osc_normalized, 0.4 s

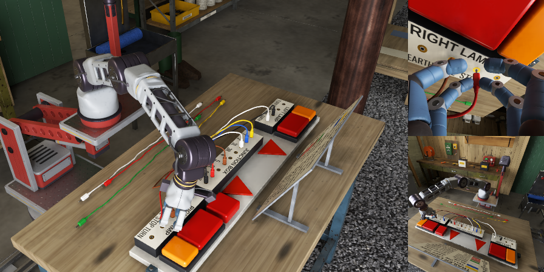R 932 -350 936, -25 -12 -96, 50 -87 -2, 20, tips 18 -18 131, 18 18 131, -18 11 144, -18 -11 144. Base. Camera 1449 -960 1807, -45 67 -60, 83 56 1

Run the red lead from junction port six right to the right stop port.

[-0.010, -0.004, -0.126, 0.000, 0.000, 0.000, 0.69, 0.000, 0.000, 0.000, 0.000, 0.000, 0.000, 0.000, 0.000, 0.000, 0.000, 0.000, 0.000, 0.000, 0.000, 0.000]
